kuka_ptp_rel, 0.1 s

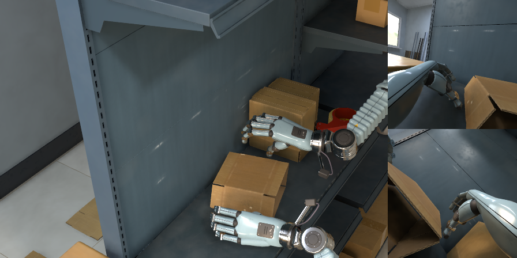R joints 83 58 -92 115 -19 -62 100, 657 -52 95, 64 -2 -77, 72 36 59, 70, tips 16 46 128, 25 132 127, 6 132 127, -11 133 122, -27 136 106. L joints 13 31 -18 123 -23 -53 101, 593 180 36, 63 -51 -58, -75 -59 -30, 70, tips 16 -45 128, 25 -132 127, 6 -132 127, -11 -133 122, -27 -136 106. Torso joints 323. Camera -15 1122 1124, 50 -64 -58, -81 -58 -5

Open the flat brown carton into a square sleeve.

R: PTP_REL {A1 0.04, A2 0.05, A3 0.01, A4 0.09, A5 0.03, A6 -0.05, A7 -0.03}
R: GRIP(70.0)
L: PTP_REL {A1 -0.90, A2 -4.02, A3 2.71, A4 0.03, A5 1.45, A6 1.58, A7 -5.41}
